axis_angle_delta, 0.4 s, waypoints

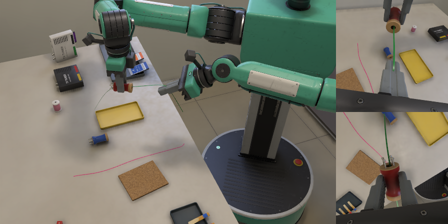R 455 -487 281, 1 0 -100, -99 -11 -1, 22. L 435 -364 269, 9 -86 -50, -99 -10 0, 0. Camera 1264 -126 1000, -70 -19 -69, -25 97 -1

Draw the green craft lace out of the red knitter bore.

right position: 0.0 0.0 0.0; gripper: 0.0
left position: -1.0 9.0 2.7; rotation: 0.58 0.52 -0.63 0.3
